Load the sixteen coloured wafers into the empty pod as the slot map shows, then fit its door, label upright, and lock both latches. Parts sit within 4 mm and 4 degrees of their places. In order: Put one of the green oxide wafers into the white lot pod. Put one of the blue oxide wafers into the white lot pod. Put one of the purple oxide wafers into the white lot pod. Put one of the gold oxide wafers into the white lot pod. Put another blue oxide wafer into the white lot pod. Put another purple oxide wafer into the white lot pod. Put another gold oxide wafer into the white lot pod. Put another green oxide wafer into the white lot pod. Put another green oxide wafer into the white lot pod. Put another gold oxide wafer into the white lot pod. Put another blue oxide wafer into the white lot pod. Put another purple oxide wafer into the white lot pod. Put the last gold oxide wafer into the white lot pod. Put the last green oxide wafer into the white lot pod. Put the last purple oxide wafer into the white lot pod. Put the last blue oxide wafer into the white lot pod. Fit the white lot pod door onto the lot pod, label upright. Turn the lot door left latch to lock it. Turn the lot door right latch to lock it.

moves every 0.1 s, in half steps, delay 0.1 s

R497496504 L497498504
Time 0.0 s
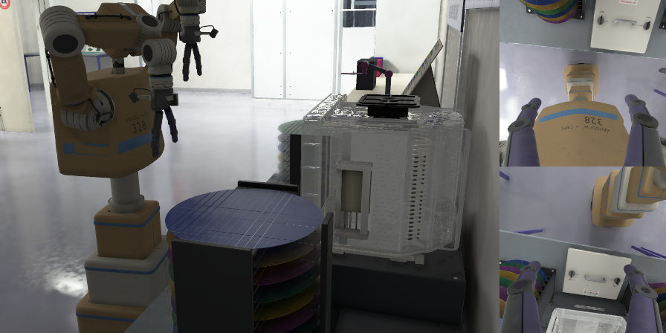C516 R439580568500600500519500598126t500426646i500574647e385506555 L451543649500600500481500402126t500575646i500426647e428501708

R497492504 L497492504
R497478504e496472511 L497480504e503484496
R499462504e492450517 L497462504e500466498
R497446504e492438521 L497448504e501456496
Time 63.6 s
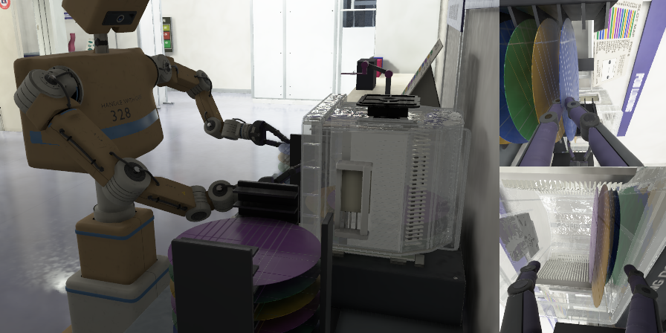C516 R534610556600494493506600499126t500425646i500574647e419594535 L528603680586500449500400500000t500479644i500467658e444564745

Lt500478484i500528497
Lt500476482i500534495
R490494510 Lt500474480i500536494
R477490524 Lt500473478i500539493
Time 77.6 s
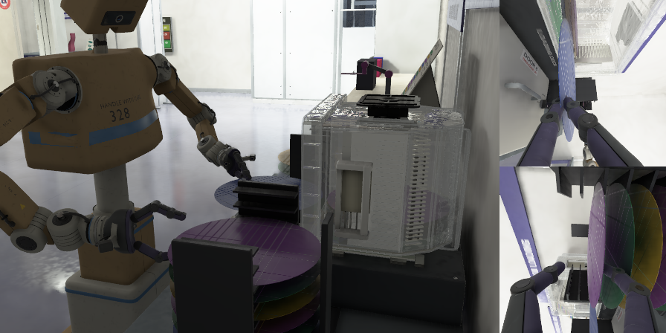C516 R459603478599500488500600500054t500464646i500535647e356561480 L493612609541497409500400503000t500477643i500466658e449592723

Li500563479
L498500508498502500500i500565478
Li500563479
Li500565478
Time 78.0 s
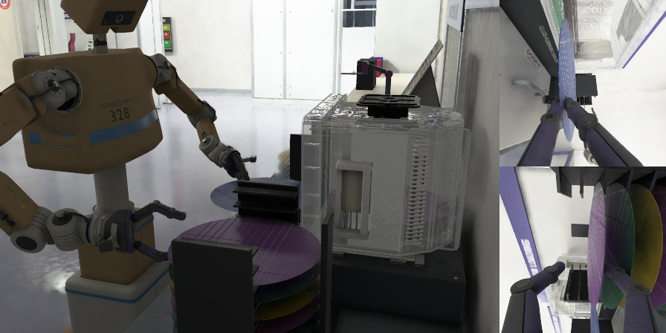C516 R459603478599500488500600500054t500464646i500535647e356561480 L492613611537497407500400503000t500477643i500466658e449591725

L498496502i500563479
Li500565478
Ri500501499 L501496496500498500500i500563479
L505498485500492500500i500565478
L510496471498486500500i500563479
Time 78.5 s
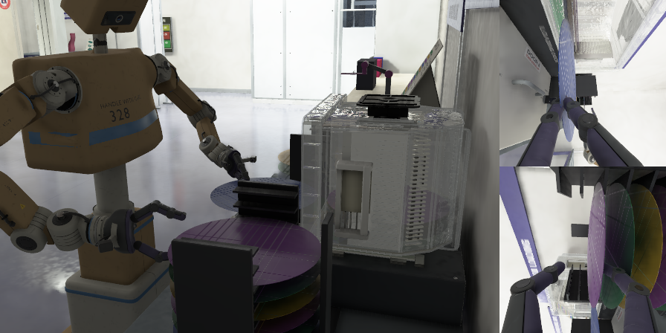C516 R459603478599500488500600500054t500464646i500535647e356561480 L492613610538498408500400503000t500477643i500466658e449592723

L512498462498478500500i500565478
L513496458498474500500i500563479
L514498454500470500500i500565478
L515498456500470498500i500563479
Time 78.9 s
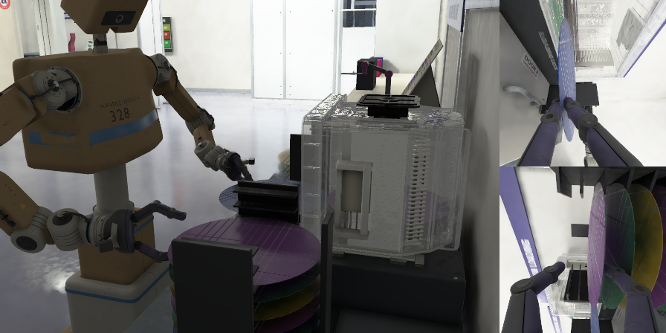C516 R459603478599500488500600500054t500464646i500535646e356561480 L496613601554497416500400503000t500477643i500466658e446601713

Ri500501501 L515496456498470500500i500565478
L515496458498472500500i500563479
L517496459500472500500i500565478
L523496460500472500500i500563479
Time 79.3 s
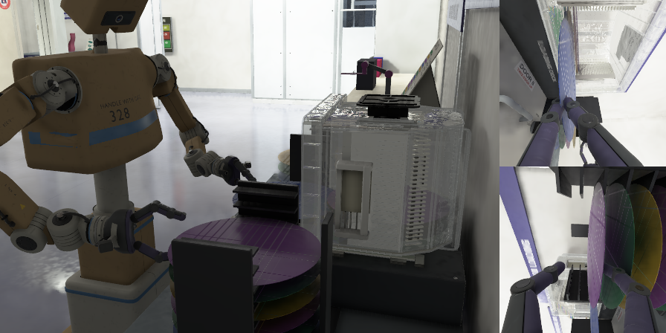C516 R459603478599500488500600500054t500464646i500535647e356561480 L499613593568497426499400503000t500477643i500466658e441609697

L527494459500472500500i500565478
L535494460498476500500i500563479
L543494462498480500500i500565478
L552494468500484500500i500563479
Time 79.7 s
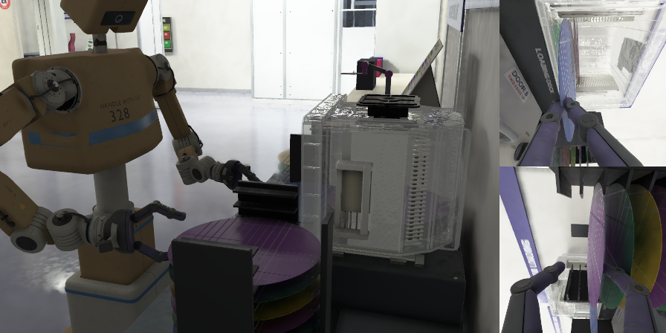C516 R459603478599500488500600500054t500464646i500535647e356561480 L506613585580497439498400503000t500477643i500466658e438612679

L559494473i500565478
L555496481i500563479
Ri500501499 L548494487i500565478
L530496492i500563479
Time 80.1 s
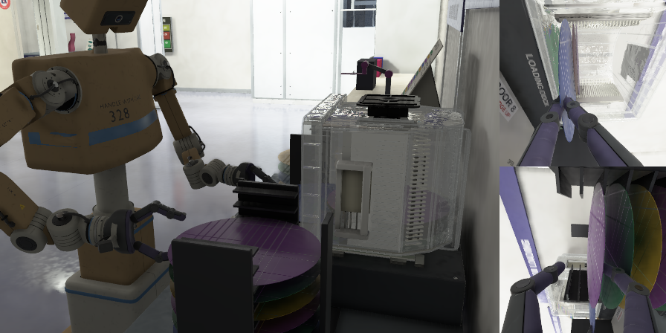C516 R459603478599500488500600500054t500464646i500535647e356561480 L518613579583497444498400502000t500477643i500466658e443609670

L513496497498500500500i500565478
Ri500502500 Li500563479
L497496504i500565478
Li500563479
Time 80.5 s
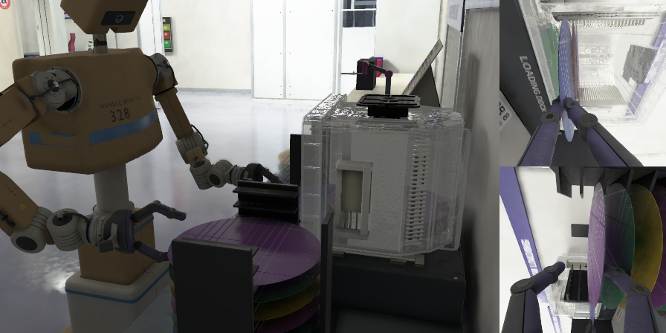C516 R459603478599500488500600500053t500464646i500534646e356561480 L521612578583497444499400503000t500477643i500466658e444608669

Ri500503500 Li500565478
R498496502 L504498501500500498500i500563479
L511498498i500565478e518490493
Ri500502501 L519496496i500563479e525486489
L527496495i500565478e524484484
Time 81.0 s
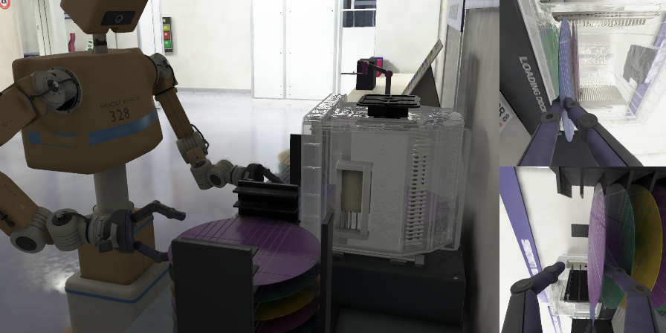C516 R459603478599500488500600500055t500464646i500536646e355561480 L523613577583497444498400502000t500477643i500466658e447607668

L532496492i500563479
L543496488i500565478
Ri500501500 L557496483i500563479
Ri500500499 L557498481i500565478
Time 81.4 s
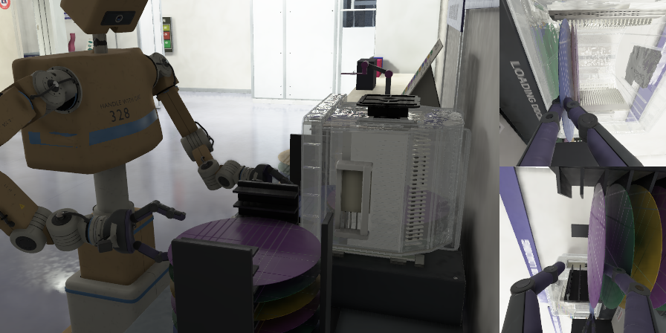C516 R459603478599500488500600500055t500464646i500536647e355561480 L530613575583497444498400503000t500477643i500466658e451603663

L550496484i500563479
L535496491i500565478
Ri500501500 Li500563479
Li500565478
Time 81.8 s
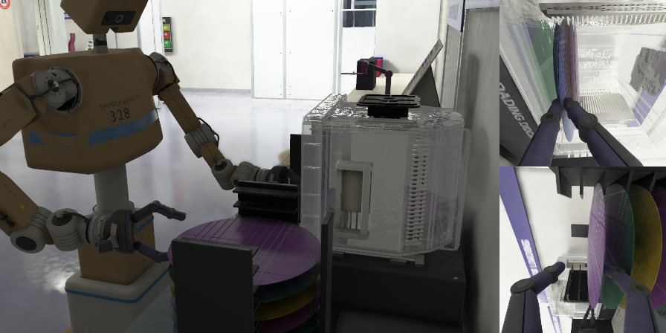C516 R459603478599500488500600500054t500464646i500535646e355561480 L540613572583497444498400503000t500477643i500466658e454599657

Ri500501501 L497496504500500500500i500563479
Li500565478
L497496504500500500500t500493496i500519499
L497496504t500518508i500503499
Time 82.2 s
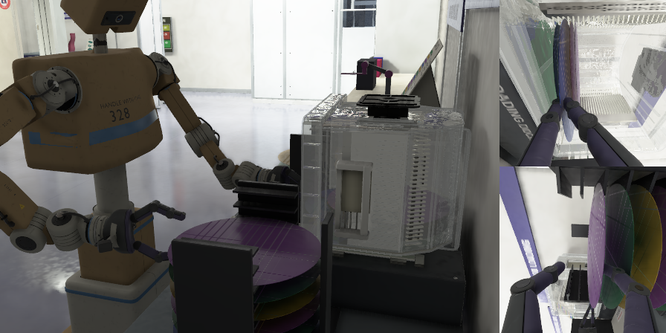C516 R459603478599500488500600500054t500464646i500535647e355561480 L540613572583497444498400502000t500477643i500466658e454599657

L497496504500500500500t500551514i500486498
Lt500580506i500464491
Lt500575495i500466492
Lt500546490
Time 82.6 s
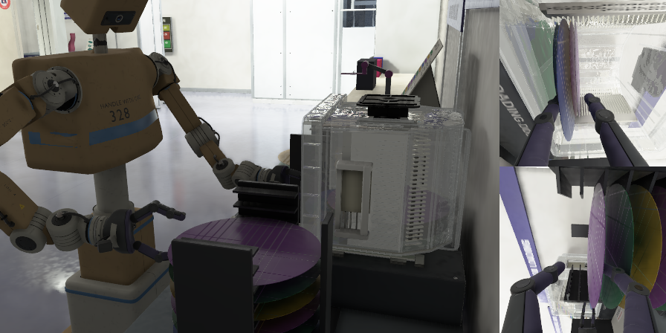C516 R459603478599500488500600500054t500464646i500535647e355561480 L540613572583498444499400502095t500553654i500441653e454599657

Li500485494
Ri500502500 Lt500508497
Li500491496
Rt500504501i500499501 Lt500503499i500491496
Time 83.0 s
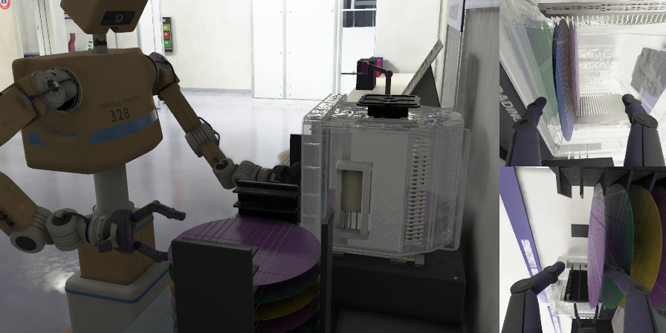C516 R459603478599500488500600500054t500464646i500535647e355561480 L540612572583497444498400502124t500573647i500433649e454599657

Rt500519504i500493504 Li500490496
Rt500541501i500489508 Li500489496
R500496502t500558491i500477507 Li500487495
Rt500556481i500478504 Li500487495
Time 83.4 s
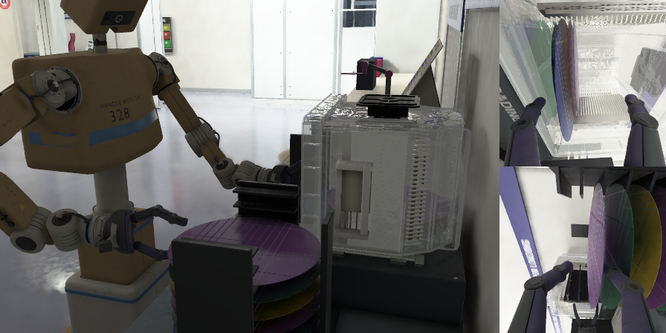C516 R459603478599500488500600500020t500493650i500530654e356561480 L540612572583497444498400502126t500575646i500432649e454599657

Li500486494
Rt500527481 Li500485494
Rt500521485i500477498 Li500484493
Rt500523483i500472497 Li500484493
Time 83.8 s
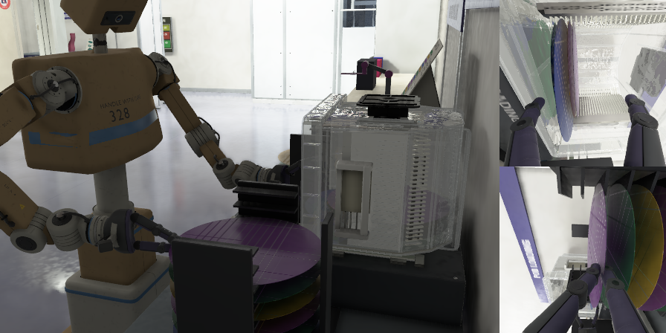C516 R459602478599499488501600500000t500521644i500533658e356561480 L540612572583497444498400503126t500575646i500430648e454598657

Rt500524481i500468496 L487502501i500484493
Rt500527479i500465495 L470498496i500483492
Rt500529475i500463494 L451496492502502500500i500483492
Rt500530475i500460493 L439492489i500484492
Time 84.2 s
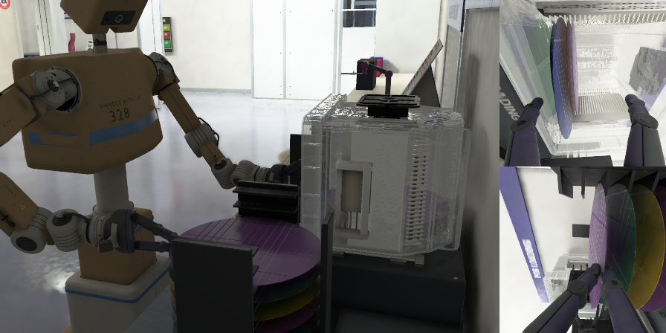C516 R459602478599499488501600500000t500522644i500533658e356561480 L535612570583497444498400502126t500575646i500418643e453600658

Rt500532472i500457492 L441480490498502498500i500503502
Rt500533470i500455490 L455474493i500510505
Rt500535467i500452489 L472478496498502498500i500511505
Rt500536466i500450487 Li500507503
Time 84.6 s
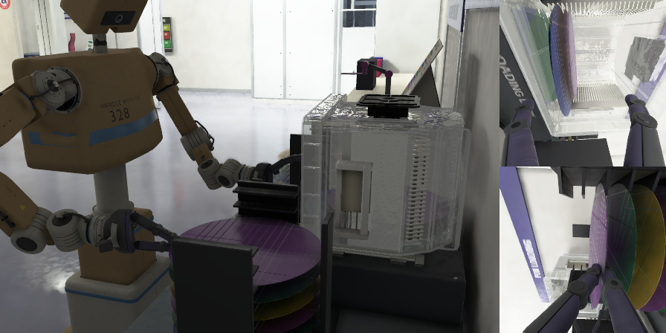C516 R459602478599499488501600500000t500522644i500533658e356561480 L526608568582496443497400502126t500575646i500421645e450603660

Rt500536465i500447486e487504503
Rt500536464i500445484e480510506
Rt500536464i500442483e480512508
Rt500537463i500442483e482512509
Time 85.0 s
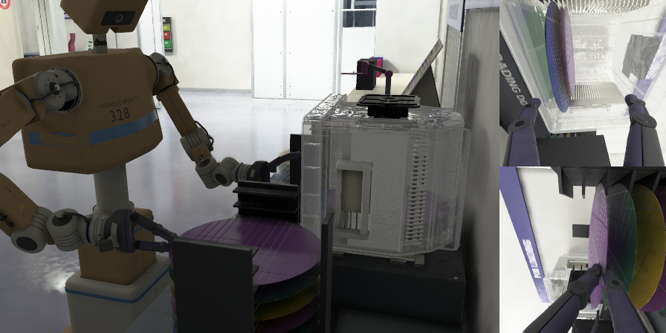C516 R459602477599499488501600500000t500523643i500533658e353563481 L525608568582496443497400502126t500575646i500425647e450603661

Ri500438479e480514510
Rt500537462i500438480e480516510
Rt500537461i500436478e479518512
Rt500538460i500437479e477520514
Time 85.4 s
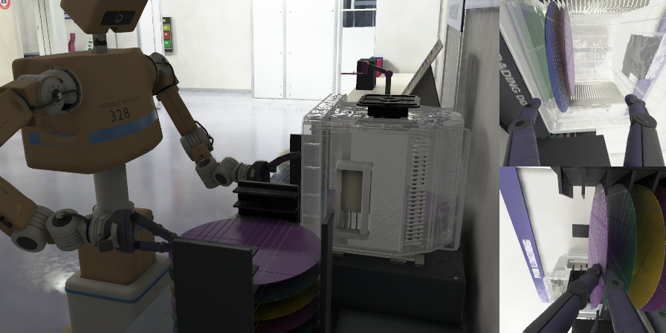C516 R459602477599499488501600500000t500523643i500533658e349566483 L525608568582496443497400503126t500575646i500426647e450603660

Rt500538459i500436477e474524517
Ri500437479e473528521
Ri500436477e470532526
Rt500538458i500437479e469540532
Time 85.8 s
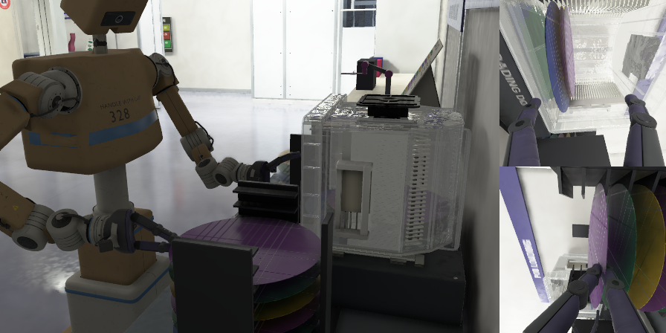C516 R459602477599499488501600500000t500523643i500533658e343571487 L525608568582496443497400503126t500575646i500426647e450603660

Ri500436477e470544537
Ri500437479e473548541
Ri500436477e478552547
Ri500437479e484556550
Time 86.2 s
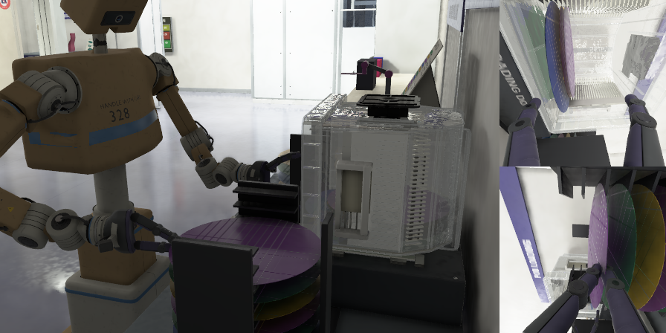C516 R459602477599499488501600500000t500523643i500533658e338581495 L525608568582496443497400503126t500575646i500426647e450603660

Ri500436477e489558553
Ri500438479e499558555
Ri500436477e507556557
Ri500437479e515556556
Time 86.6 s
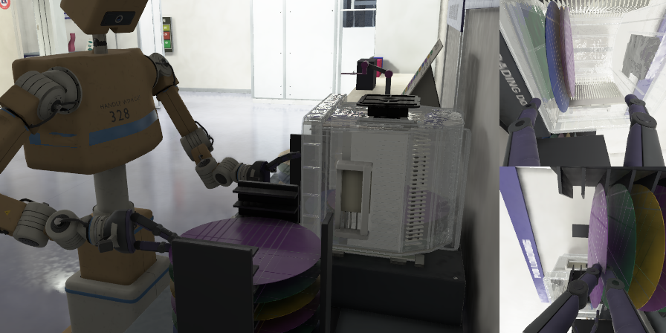C516 R459602478599499488501600500000t500523643i500533658e337593506 L525608568582496443497400503126t500575646i500426647e450603660

R495498503i500436477e518550551 L498492502
R487490505498498498500i500438479e507528534 L498478502
R478482506499498494500i500436477 L502466502500502498500
R468476508499496494500i500437479 L508466500
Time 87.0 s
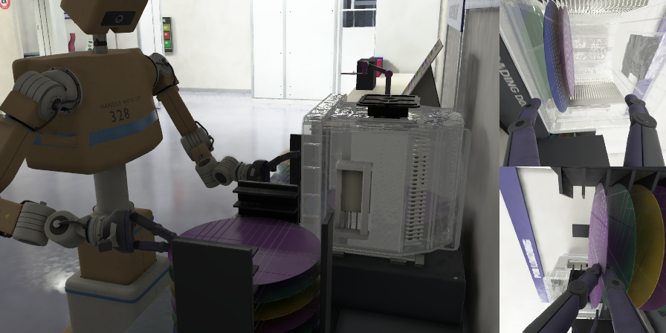C516 R458601478599498488502600500000t500523643i500534658e338599514 L525605568582496442497400502126t500575646i500426647e451603661

R459478510499496494500i500435477 L519478498498502498500
R447486511499492496500i500437479 L535488491
R436492511499490496500i500435477 L548494485
R425494509498484498500i500437479 L557496483
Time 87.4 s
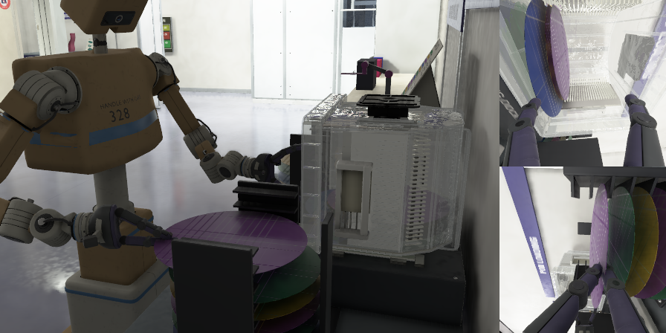C516 R448599479600495492505600500000t500523643i500534658e329594516 L531602566581494442495400503126t500575646i500425647e454599658

R415496507498478498500i500435477 L554496485i500501500
R409496506500470498500i500436479 L541496488
R406496509500464498500i500435477 L530496492
R418496514500460498500i500437479
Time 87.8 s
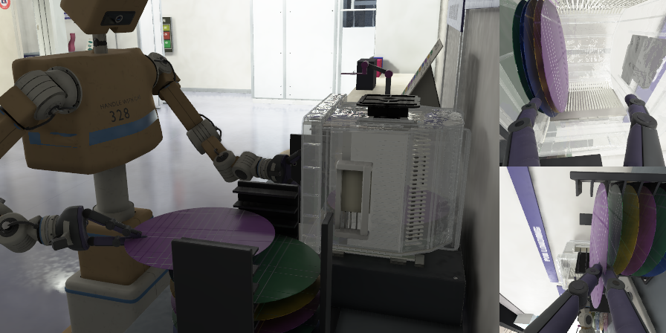C516 R431599481600496509504600501000t500523643i500534658e319583514 L541602563581494441495400503126t500575646i500426647e457593651

R432496525498460498500i500435478 L499498504t500493500i500507500
R443496537498458498500i500436479 L484500517502504502500t500488500i500512500
R457496552500460498500i500435478 L469500530502506502500t500489500i500512500
R473494572500460498500i500437479 L448502546502510502500t500491500i500511500
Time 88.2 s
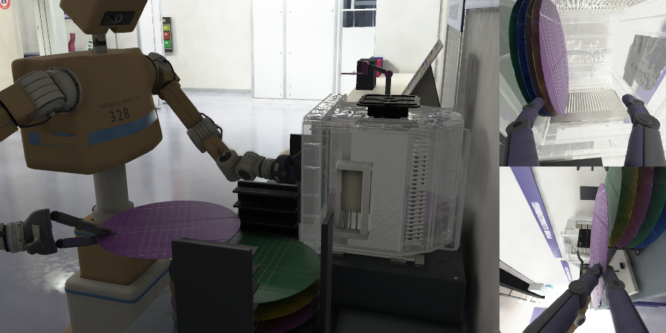C516 R418599487593496535504600501000t500523643i500534658e317572506 L540602564580496440496400502113t500565647i500436647e458596656

R488496589500460498500 L431504559502514502500t500494500i500511500
R510496602500464498500i500435478 L418506571502516502500t500495500i500511500
R527496608500470498500i500436479 L415506576502518500500t500495500i500511500
R543496607500476498500i500435478e525522487 L419506583502516500500t500493500i500511500
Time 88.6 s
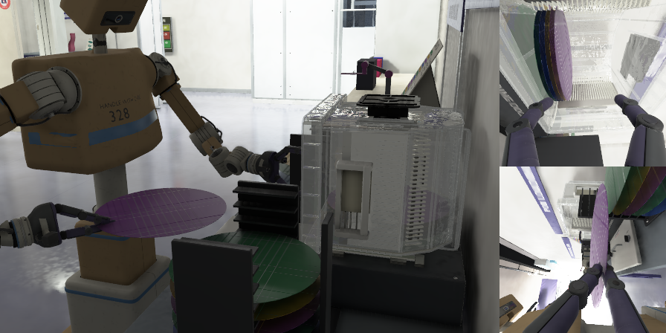C516 R418599508580495559504600503000t500523643i500534658e320568502 L524604578573499432499400500089t500556647i500450647e456603679

R557498602500482498500i500436479e533536488 L427506589500516500500t500492499i500512500
R567498591500488500500i500435478e539542490 L437508595500514500500t500492499i500512500
R576498587500492500500i500436479 L444510603500512500500t500492500i500505500
R583498582 L451510608498510500500t500492500i500504500
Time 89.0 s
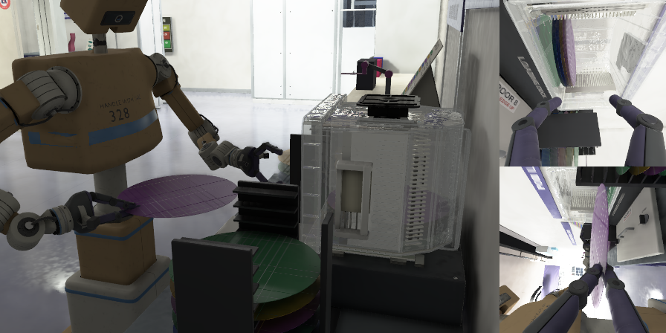C516 R429599525574494567504600504000t500523643i500534658e327577500 L511605594567501426500400499069t500547646i500462647e451602703

R586500577i500435478 L459510610498508500500t500492500
R590500570498504500500 L467508612498506500500t500501500i500501500
R595498566498508500500 L473508613t500494499i500512498
R599498563500514502500i500436479 L478508616t500495500i500501500
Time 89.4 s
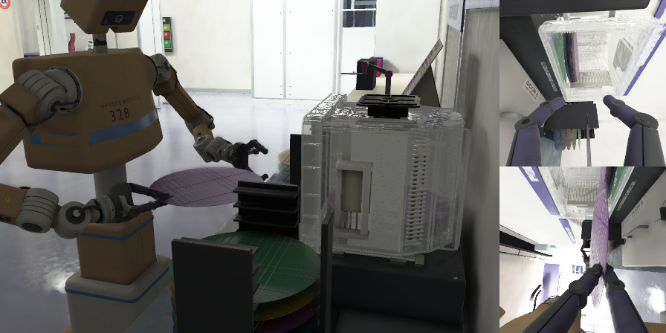C516 R449599542574494567505600504000t500523643i500534658e341589501 L503608619564501423501400499058t500541646i500466647e445593725

R598498559500518502500i500435478 L484508615498498498500t500491499i500510498
R599498555500526500500i500437479 L493506615498494498500t500498501i500495501
R599498553500534500500 L499504616500490498500
R592498550500538500500i500435478 L506502618500486500500i500494501
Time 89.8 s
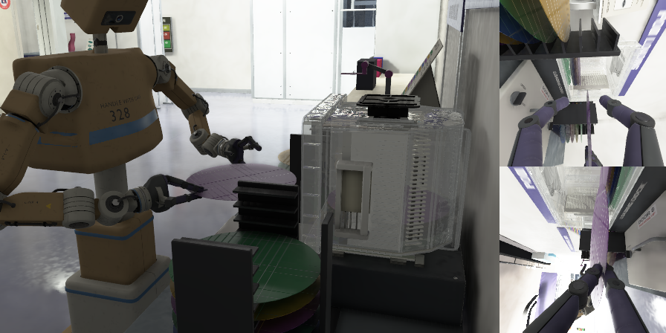C516 R467600552582494557505600503000t500523643i500534658e354603511 L501610639565501424500400500048t500534646i500469646e439580739

R579496541500540500500i500436479e548560606 L509502614498482500500t500501500
R575496534500542500500i500435478e545552618 L513502615498480498500
R570498529500542502500i500436479e544540621 L516502610498480498500
R568496524500538500500e552524592 L524500601500482498500
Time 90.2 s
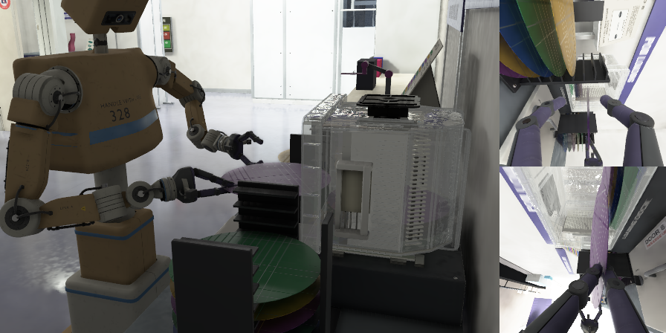C516 R484600560594494533506600501000t500523643i500534658e364614533 L503611663574501432501400500054t500536646i500465647e436570746

R571496521502536500500i500435478e574508529 L532500590500480498500
R577498512502534500500e596494489 L543498576500480498500
R578500500500528500500i500436479e603486486 L549496561498480500500
R576498489500518500500e595480487 L543496548498482500500
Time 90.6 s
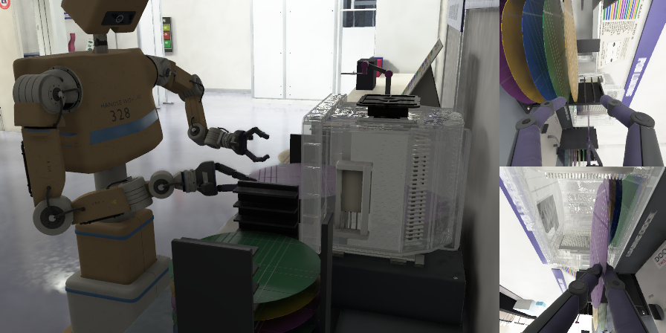C516 R502600563600494508506600500000t500523643i500534658e381613535 L513611682582500443500400500054t500536646i500465647e437567747

R567496483e582476480 L530498535500486500500
R557494479500504500500i500435477e566474477 L514496519
R541494482e546480487 L503494505
R520496490
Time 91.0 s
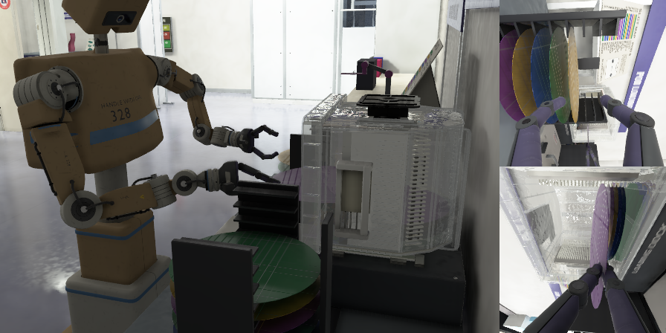C516 R513600560600495504505600500000t500523643i500534658e394609531 L517611687586500448500400500054t500536646i500465647e437567747

Ri500436479
Ri500435477
Ri500436479
Ri500435478
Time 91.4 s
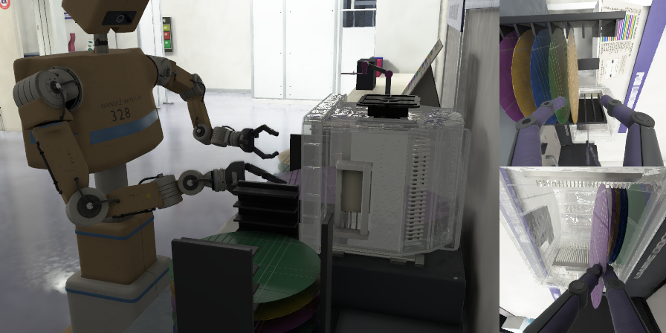C516 R515600559600495504505600500000t500523643i500534658e395609531 L517611687586500448500400500054t500536646i500465647e437567747

R498496498i500436479
R497496495i500435478 L497496495
Ri500436479
R495498495i500435478 L497496495
